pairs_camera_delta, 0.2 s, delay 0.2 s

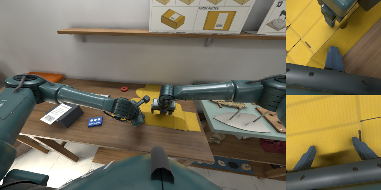R 109 103 574, 4 52 85, 99 9 -10, 90. L -1 116 520, 35 34 87, 37 81 -46, 0. Base. Head 8 42. Camera 476, 0 -74 -67

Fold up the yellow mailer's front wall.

R: position x=+0 y=+16 z=+11 rotation rx=-1.0 ry=-0.8 rz=-0.1 grip=+1 | L: position x=-20 y=-31 z=-31 rotation rx=-8.7 ry=-2.6 rz=+0.7 grip=+40 | base forward=+0 left=+0 turn_left=+0.0
